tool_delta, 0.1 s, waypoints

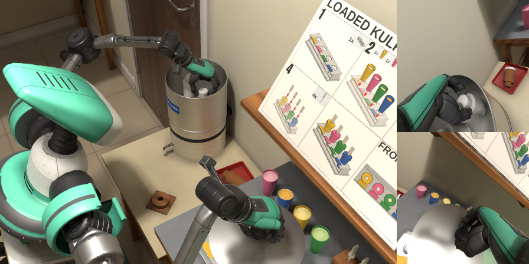R 114 863 518, 0 100 0, 95 -1 32, 25, tips 15 26 124, 21 66 125, 4 66 125, -12 61 122, -28 63 109. L -1 993 1124, -1 100 -1, -100 -1 -8, 33, tips 16 -22 124, 24 -70 126, 7 -70 126, -10 -42 58, -22 -40 53. Base. Camera 1887, -1 73 69, 100 2 0

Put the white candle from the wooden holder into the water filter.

R500499499500500500485t501525492i499488496m500489495l500500500 L500500500500499443499t499499500i500500500m500500500r500502505l501501504 B501500500
